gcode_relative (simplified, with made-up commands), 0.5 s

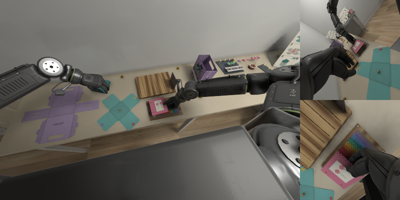R 387 -161 858, 6 87 -49, 8 -49 -87, 0, tips 14 39 101, 18 48 104, 3 48 102, -11 55 102, -23 56 92. L 451 157 1004, 10 -14 -98, 16 98 -12, 12, tips 12 -27 104, 20 -51 106, 5 -52 105, -9 -34 55, -18 -32 50. Base. Head -12 60. Camera 119 -14 1421, 49 -10 -87, -20 -98 0

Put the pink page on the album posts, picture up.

T1 G91 G1 X-0.5 Y-2.0 Z-2.7
T2 G91 G1 X0.0 Y0.0 Z0.0 A0.0 B0.0 C0.0 S11.5
